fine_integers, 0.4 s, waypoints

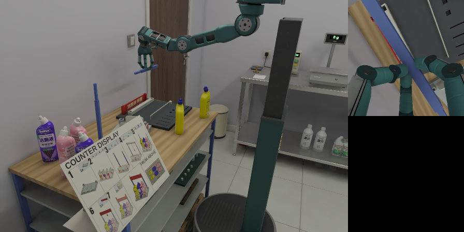R 710 -81 310, 4 -10 -99, -56 82 -11, 7, tips 0 -5 147, 20 11 153, -6 4 149. Base. Camera -178 1353 718, 39 -83 -41, -90 -44 2
71017,-8080,30966,-9194,29947,-1730,706,0,-548,14735,1977,1141,15293,-622,359,14934,0,0,0

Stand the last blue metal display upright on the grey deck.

71329,-905,30005,-4065,28014,1764,2523,0,1357,13382,-2015,-1154,12198,2264,-1333,12242,-22,0,3
